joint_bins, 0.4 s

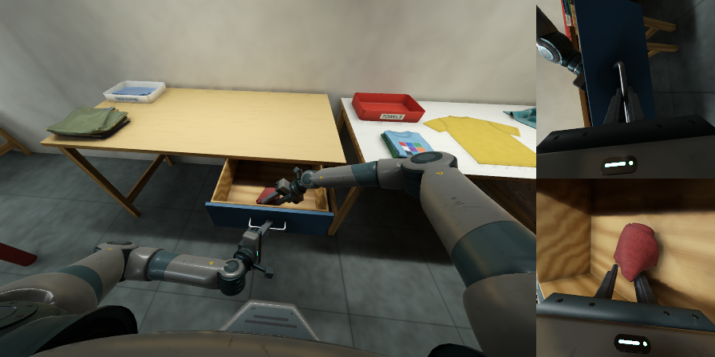R joints 76 20 -118 81 -55 21 30, 608 51 642, 1 67 -74, -1 -74 -67, 36. L joints 30 34 -92 129 -34 -76 -1, 467 34 697, 84 -32 -44, -46 0 -89, 12. Torso joints 631. Base. Head 5 48. Camera 134 7 1354, 66 6 -75, 9 -100 0

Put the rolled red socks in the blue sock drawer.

130 129 125 132 127 125 131 72 128 128 128 128 128 128 128 0 128 128 128 128 128 128
